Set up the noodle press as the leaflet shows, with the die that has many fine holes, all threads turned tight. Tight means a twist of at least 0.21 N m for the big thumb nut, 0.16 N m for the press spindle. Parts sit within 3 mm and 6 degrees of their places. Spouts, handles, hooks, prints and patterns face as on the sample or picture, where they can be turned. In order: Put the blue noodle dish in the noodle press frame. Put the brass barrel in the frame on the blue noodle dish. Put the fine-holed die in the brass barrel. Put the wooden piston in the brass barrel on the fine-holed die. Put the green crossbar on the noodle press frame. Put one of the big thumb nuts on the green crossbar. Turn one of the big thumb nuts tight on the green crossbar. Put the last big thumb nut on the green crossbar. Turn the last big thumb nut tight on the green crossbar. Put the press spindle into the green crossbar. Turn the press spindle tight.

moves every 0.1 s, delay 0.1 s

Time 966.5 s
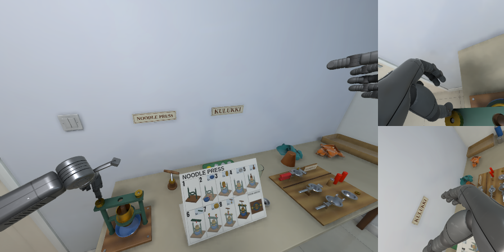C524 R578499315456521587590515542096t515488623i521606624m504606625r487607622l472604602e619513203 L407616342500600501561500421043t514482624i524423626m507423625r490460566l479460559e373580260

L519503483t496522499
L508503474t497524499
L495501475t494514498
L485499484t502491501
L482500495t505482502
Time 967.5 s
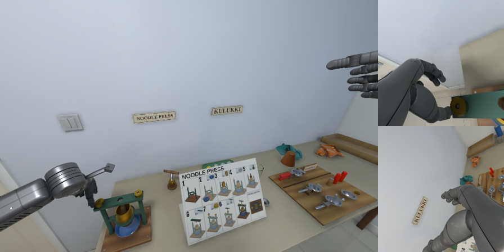C524 R578499315456521587590515542096t515488623i521606624m504606625r487607622l472604602e619513203 L403617335500600500560500420047t513485625i524423626m507423625r490460566l479460559e369577255

L519500480t502498500
L527499489t500501500e504504511
L527498501e508510520
L517498506e507509516
L507500504
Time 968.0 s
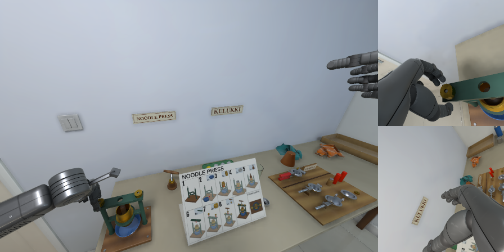C524 R578499315456521587590515542096t515488623i521606624m504606625r487607622l472604602e618513204 L413617331500600500560501420044t516482625i524423626m507423625r490460566l479460559e370577256

hold
hold
hold
L503500509
L505501518
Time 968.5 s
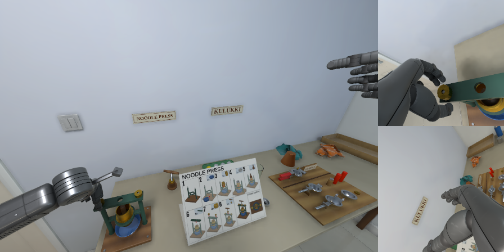C524 R578499315456521587590515542096t515488623i521606624m504606625r487607622l472604602e619513203 L413617331500600500560500420044t516482625i524423626m507423625r490460566l479460559e371579258

L502501521
L495501516
L490500503
L488499490
L484499487t498497500
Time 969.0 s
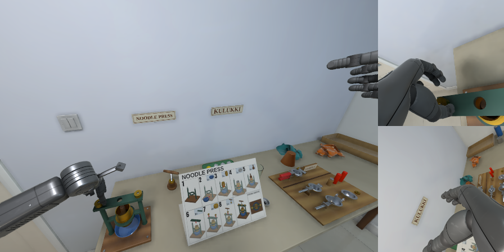C524 R578500315456521587590515542096t515488623i521606624m504606625r487607622l472604602e618513203 L412617336500600500560500420047t519485625i524423626m507423625r490460566l479460559e372581261

L480500493t494497500
L479500504t492494499
L483500514t493490499
L493500521t497488499
L503500523t502488499
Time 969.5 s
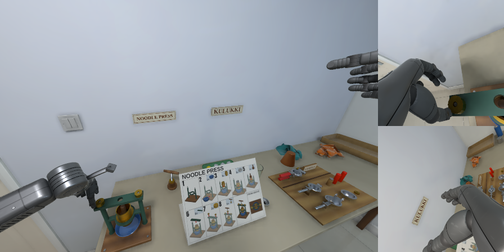C524 R578499315456521587590515542096t515488623i521606624m504606625r487607622l472604602e619513204 L405617337500600500560500420049t509487624i524423626m507423625r490460566l479460559e370577256

L515499519t505491499
L523500510t507496500
L521500496t505500500
L514499485t503504501
L503499479t501506501
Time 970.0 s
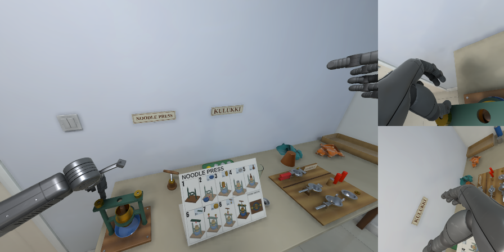C524 R578500315456521587590515542096t515488623i521606624m504606625r487607622l472604602e618513203 L412617340500600500560500420038t516476623i524423626m507423625r490460566l479460559e374582263

L494500479t498508501
L485500485t495509501
L480501491t489512501
L478501499t487513502
L478501505t482509501
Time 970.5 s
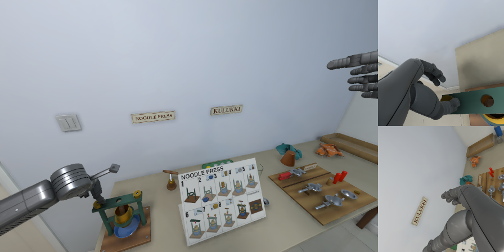C524 R578500315456521587590515542096t515488623i521606624m504606625r487607622l472604602e618513202 L409617335500600501560500420045t532484624i524423626m507423625r490460566l479460559e370579256

L479501500t479503500
L482501490t476495500
L493501480t474488500
L508500479t478480500
L525500489t496489499
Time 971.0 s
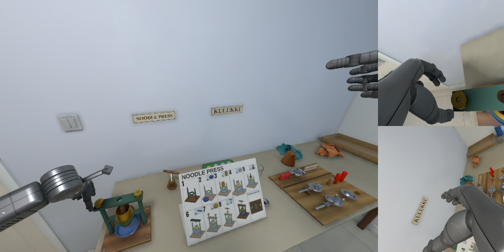C524 R577499315456521587590515542096t515488623i521606624m504606625r487607622l472604602e618512203 L405617332500600500561500421051t510489624i524423626m507423625r490460566l479460559e368576253

L528498501t505495500e508510519
L519498506t507499501
L508499504t506500501
hold
Lt501500500
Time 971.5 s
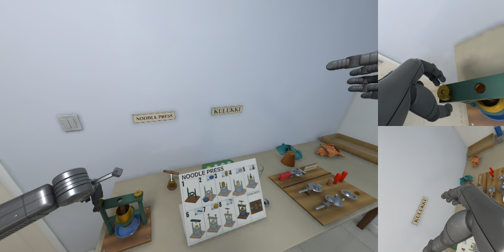C524 R578500315456521587590515542096t515488623i521606624m504606625r487607622l472604602e618513203 L413617331499600500560500420044t514483625i524423626m507423625r490460566l479460559e370579257

hold
hold
L500500502t500497500i500504500m500503500
L500501502t500495500i500506500m500505500
Lt500495500i500506500m500505500
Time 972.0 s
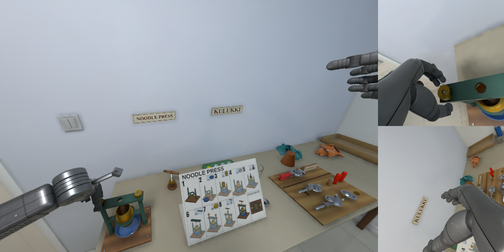C524 R578500315456521587590515542096t515488623i521606624m504606625r487607622l472604602e619513203 L413617331500600500560500420041t515481625i524426626m506425625r490460566l479460559e371579257

Lt500495500i500506500m500505500
L500500501t500495500i500506500m500505500
Lt500495500i500506500m500505500
Lt500495500i500502500m500505500
Lt500495500m500506500
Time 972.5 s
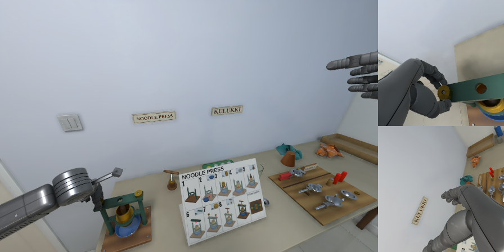C524 R578500315456521587590515542096t515488623i521606624m504606625r487607622l472604602e619513203 L413617331500600500560500420026t515474625i524433626m506433626r490460566l479460559e371579257

L501500500500502500500t501492498i499506498m500504498
L501500500500504500500t502478493i498514496m499510496r500499498l500500498
L501500500500511500500t503473490i498516495m499513494r500500497
L500499501500520500500t502473489i498517494m499513494r500500497l500500497
L500499501500527500500t502471488i498518494m500514494r500500497
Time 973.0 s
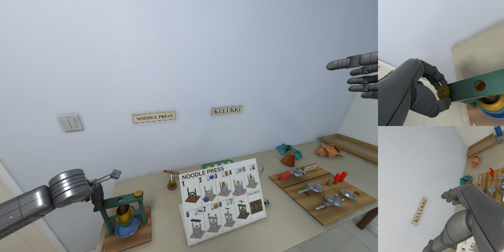C524 R578500315456521587590515542096t515488623i521606624m504606625r487607622l472604602e619513203 L413617331499600500552500415022t516471624i524434626m506435625r490460564l479460557e370578256

L500499501500529500500t502468486i497520493m500515493r500500497l501499498
L501499501500529500500t501466485i496521493m500515493r500500497l501499498
L501499501500530499500t498466485i496521492r500500497l500499498
L502499501500526499500i497522492l500500498
L502499501500519500500t495467485r500499497l500500498
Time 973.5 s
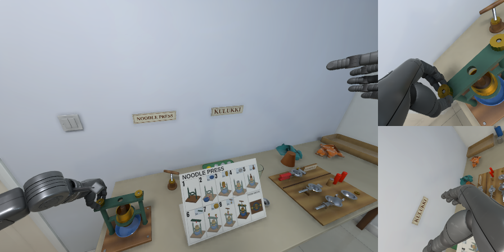C524 R578500315456521587590515542096t515488623i521606624m504606625r487607622l472604602e619513203 L413618331500600500506500400019t522470624i523434626m505437624r490460559l479459554e366569245

L503499501500513500500
L502499501500497500500t492467485l500499498
Lt491467485m501512494r499499499
hold
Lt491467485m501513494r499498499
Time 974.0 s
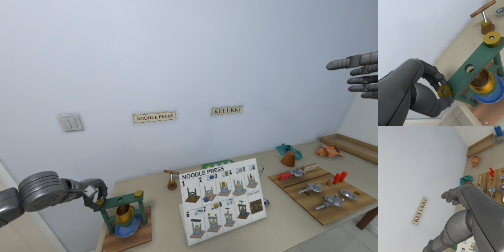C524 R578500315456521587590515542096t515488623i521606624m504606625r487607622l472604602e619513203 L413618331500600501500501400019t521470624i524434626m505437624r490459556l478458551e366567243

hold
L501499501500502500500
L502499501500506500500t490467485
L502499502500509500500
L502499502499508500500
hold
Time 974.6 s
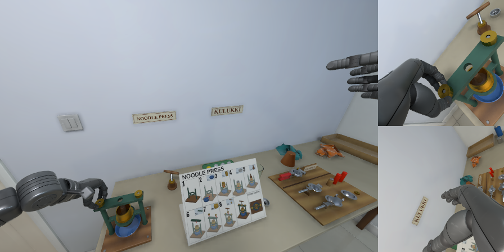C524 R578500315456521587590515542096t515488623i521606624m504606625r487607622l472604602e619513203 L412618331500600501493501400020t519470624i524434626m505437625r490457556l478458551e366567242

Lt490467485
hold
Lt492468485i497521492m500512494
L502499501500501500500t495484495i499510497m501506498
L502498501t501500500i501500500m501500500
Lt501501500i500499500m500499500
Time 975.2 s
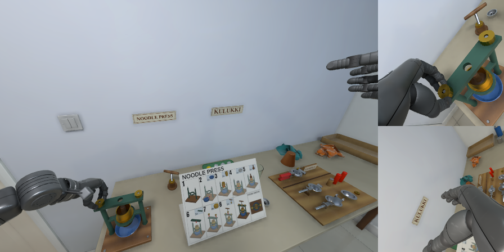C524 R578500315456521587590515542096t515488623i521606624m504606625r487607622l472604602e619513203 L412617331500600500491500400021t518471624i524433626m505437625r490457556l478458551e366567242

Lt500501500i500499500m500498500
L502498501t499501500i499498500m500498500
L501497501t500502500i500497500m500497500
L500493501t498508500i500494500m500492500r500501502l500501501
L500489501t497507500i500496500m501491500r500502506l501502505
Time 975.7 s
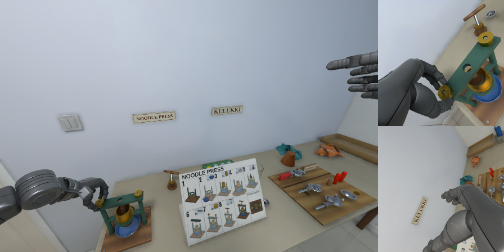C524 R578500315456521587590515542096t515488623i521606624m504606625r487607622l472604602e619513203 L413617331500600500490500400028t519474624i524430626m505433625r490457556l478458551e365567242

L502486507t497504500m501495500r500501505l500501504
L504486516t498501500i500500499m501499500r500501503l500501503
L508490529500501500500r500502503l501502503
L512495539t499500500r500502503
L520501543500502500500r500501503l501501502
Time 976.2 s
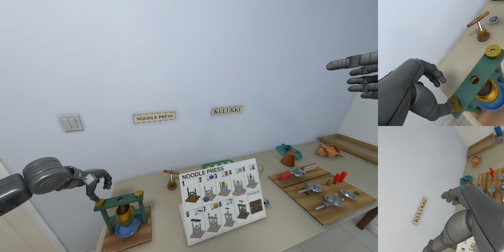C524 R578500315456521587590515542096t515488623i521606624m504606625r487607622l472604602e619513204 L415611339500600501489501401039t516480624i524427625m506426625r490460563l479462557e367571248

L527505544500502500500l500500501
L533508541500502500500r500499502l500499501
L537510538500502501500
L539510536500502501500l500499501
L540510535500502500500e532511539
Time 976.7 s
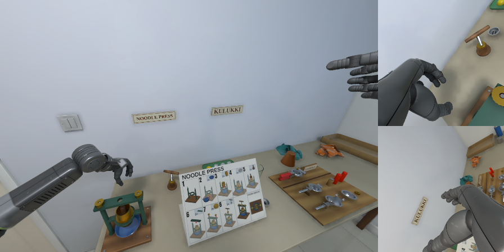C524 R578500315456521587590515541096t515488623i521606624m504606625r487607622l472604602e619513203 L429614358500600500486500401039t515480624i524427625m506426625r490460566l479461559e379584271

L541510535500503500500
L540510534501503500500
L540511533
L540511534501502500500
L540510534500503500500
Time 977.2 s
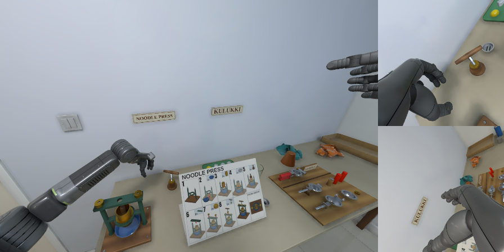C524 R578500315456521587590515541096t515488623i521606624m504606625r487607622l472604602e618513203 L449620376500600499482499402039t515480624i524427625m506426625r490460566l478461559e396589289

L540510533
L538510531501502500500
L534509528501502500500
L528507525501502500500
L523506520
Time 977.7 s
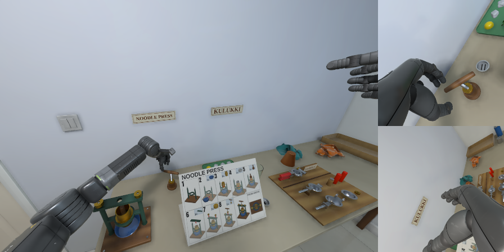C524 R578500315456521587590515541096t515488623i521606624m504606625r487607622l472604602e618513203 L467625391500600499478499403039t515480624i524427625m506426625r490460566l478461559e417589302

L516504514501501499500
L510502509
L505501505
L501500502
hold
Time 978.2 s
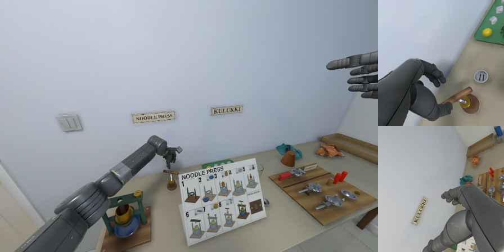C524 R578500315456521587590515542096t515488623i521606624m504606625r487607622l472604602e618513203 L474627397500600500477500403039t515480624i524427625m506426625r490460566l478461559e428587306

hold
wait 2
L498499499
hold
L498499499
hold
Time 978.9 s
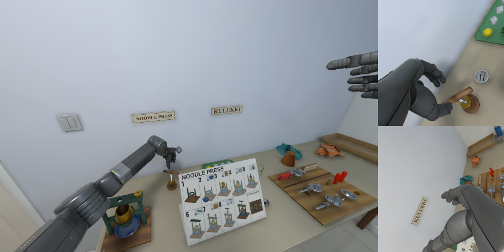C524 R578500315456521587590515542096t515488623i521606624m504606625r487607622l472604602e618513203 L474627397500600500477500403039t515480624i524427625m506426625r490460566l478461559e428587306

hold
L498505499t500499500
L497512500t500489498i500504500m500504499r500500499
L496521500t500498500i500501500m500502500r500500501
L497525500t500493499i500503500m500504500r500500499
L498526500500500501500t501483495i499509498m500509497r500500497l501500498
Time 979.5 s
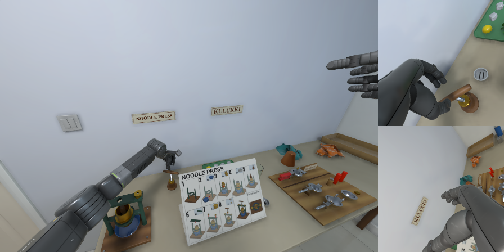C524 R578500315456521587590515542096t515488623i521606624m504606625r487607622l472604602e618513203 L473632397500600500477500403031t515475624i524429625m506429625r490460566l478461559e428589306

L499523500t500498500i500501500m500501500r501500500l501500500
L499516500t500507502r500500501l500500501
L499509500t499512503m500495502r500500502e500501499
L499504499
hold
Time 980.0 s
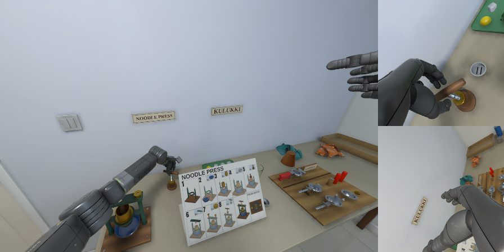C524 R578500315456521587590515542096t515488623i521606624m504606625r487607622l472604602e618513203 L473641397499600500476499403030t515475624i524430625m506430625r490460566l478461560e430592305

hold
hold
L499499500t500496500i500502500m500503500
Lt500494500i500504500m500505500
L499499500t500494500m500505500
Lt500495500i500504500m500505500
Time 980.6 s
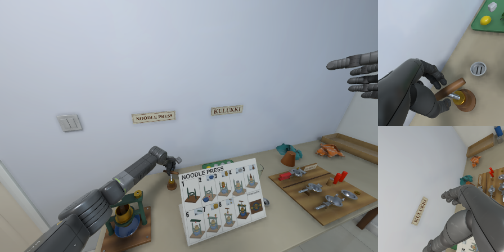C524 R578500315456521587590515542096t515488623i521606624m504606625r487607622l472604602e618513203 L473641397499600500477500403024t515472624i524433625m506433625r490460566l478461560e429592305

Lt500496500i500504500m500505500
Lt500496500i500504500m500505500
Lt500496500i500504500m500505500
Lt500500499i500504501m500500499
Lt500497499i500501500m500502499
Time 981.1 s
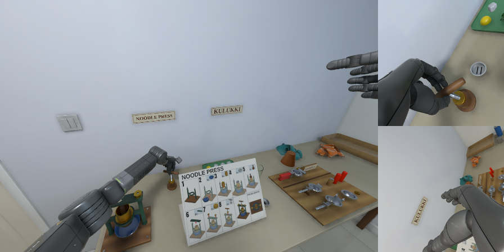C524 R578500315456521587590515542096t515488623i521606624m504606625r487607622l472604602e618513203 L473641397499600500477500403015t515468625i524438625m506439626r490460566l478461560e429592305

Lt501490497i499503499m500505498r500500498l501500498
Lt501483495i499505497m499508497r500500497
Lt502482494i499507497m499509496r500500497l501500497
Lr500500497
L499498500r500500497l501500497
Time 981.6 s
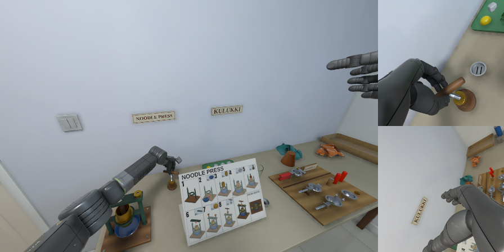C524 R578500315456521587590515542096t515488623i521606624m504606625r487607622l472604602e618513203 L473641397499600500477500403012t515466624i524438625m506439625r490460563l479461557e429592305

L499495500t501484495m500508497r500500497
L499490500r500500497l500500498
L499483500r500500497l500500498
L499474499
L498466498r500499498l500499498
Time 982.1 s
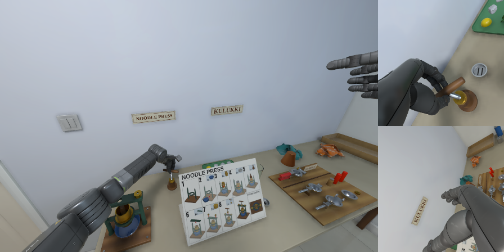C524 R578500315456521587590515542096t515488623i521606624m504606625r487607622l472604602e618513203 L472638397499600500477499403012t515466624i524438625m506439625r491460559l479461553e429591305

L493459493500499499500
L486456486500497499500
L476456478500494500500r499499499l500499499
L470459472500493500500e461489489
L466462468500492500500
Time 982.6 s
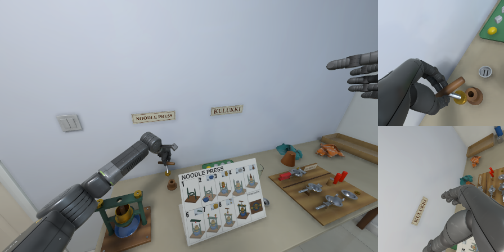C524 R578500315456521587590515542096t515488623i521606624m504606625r487607622l472604602e618513203 L466618391500600500482500402012t515466624i524438625m506439625r490459557l479459551e420586304

L465464466499492500500i499508498r500498499l500499499
L465465465499491500500
L465465466499491500500
L465465466499492500500
L465465466499492500500
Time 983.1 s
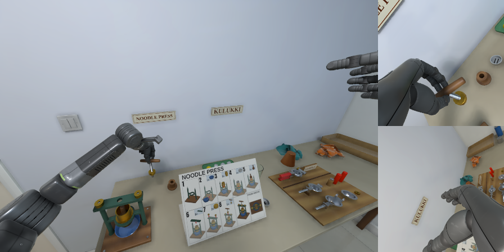C524 R578500315456521587590515542096t515488623i521606624m504606625r487607622l472604602e618513203 L450601374500600500496500400012t515466624i524438625m506439625r490457556l478458550e401582296

L465465466499492500500
L465466465500491500500
L467471461500491500500
L471478456499491500500
L480492455499492500500e475493472
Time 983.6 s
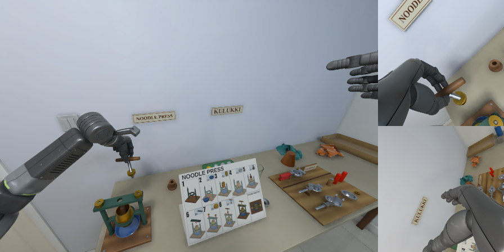C524 R578500315456521587590515542096t515488623i521606624m504606625r487607622l472604602e619513203 L433585356500600501511501401012t515466624i524438625m506439625r490457556l478458550e387576286

L489505458499494500500
L497513465499496500500
L501513473499497500500
L502510481499498500500
L501507488
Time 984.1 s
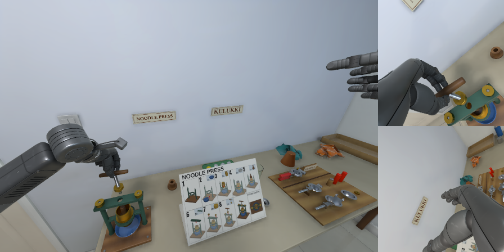C524 R578500315456521587590515542096t515488623i521606624m504606625r487607622l472604602e619513203 L430588339500600501520501402012t515466624i524438625m506439625r490457556l478458550e378575274

L500503495
hold
hold
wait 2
L501499501
L502499502
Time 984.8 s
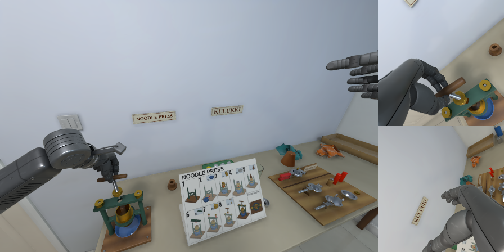C524 R578500315456521587590515542096t515488623i521606624m504606625r487607622l472604602e619513203 L430590336500600500520500402012t515466624i524438625m506439625r490457556l478458550e376576271

hold
hold
hold
L500501499
L499504498501501501500
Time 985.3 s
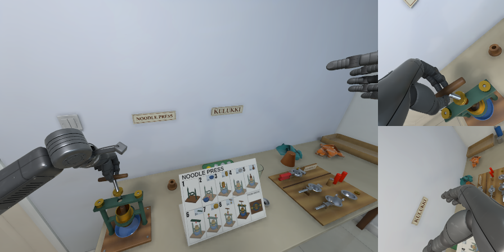C524 R578500315456521587590515542096t515488623i521606624m504606625r487607622l472604602e619513203 L430590337500600500520500402012t515466624i524438625m506439625r490457556l478458550e377576272

L499506499
L500508500
L500508500
L500509500
L500508501
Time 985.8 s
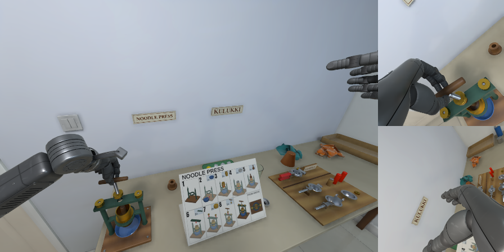C524 R578500315456521587590515542096t515488623i521606624m504606625r487607622l472604602e619513203 L430593336499600501519501402012t515466624i524438625m506439625r490457556l478458550e376577270

L500508501
L500506500
L500504500
L501502501
hold
